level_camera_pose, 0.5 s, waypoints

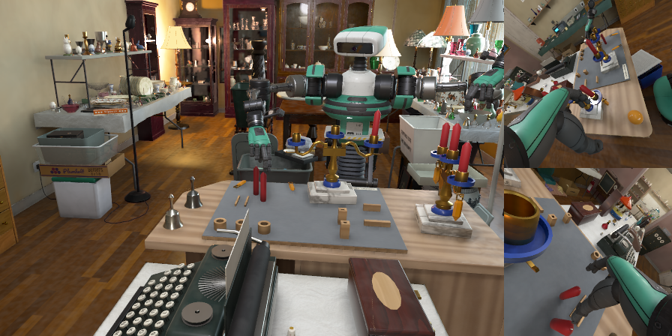R 43 445 1370, 0 100 1, 21 1 -98, 89, tips 15 -5 124, 23 97 127, 7 100 125, -10 40 66, -21 39 60. L 814 237 1399, 4 100 1, 95 -4 32, 76, tips 15 -1 124, 24 -92 125, 6 -93 125, -10 -40 66, -21 -39 59. Base. Camera 609, 0 32 95, 100 0 0
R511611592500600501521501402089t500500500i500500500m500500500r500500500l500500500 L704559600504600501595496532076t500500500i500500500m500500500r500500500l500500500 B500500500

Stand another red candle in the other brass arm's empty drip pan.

R511614592500600501521501402053t500517500i500481498m500476500l501500500 Lm500499500r500500499
